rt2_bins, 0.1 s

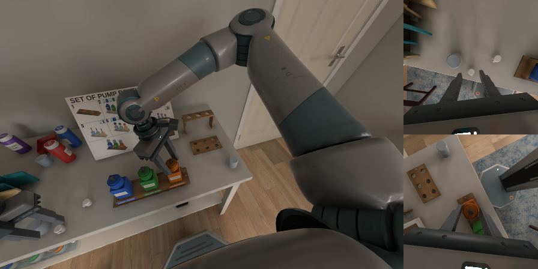R 433 -1 930, -13 -19 -97, -81 58 0, 54. L 377 417 859, 0 0 -100, 39 -92 0, 52. Base. Camera 153 -23 1382, 64 -22 -74, -32 -95 1

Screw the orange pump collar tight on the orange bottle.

0 128 128 128 135 122 128 148 128 128 128 128 128 128 151 128 128 128
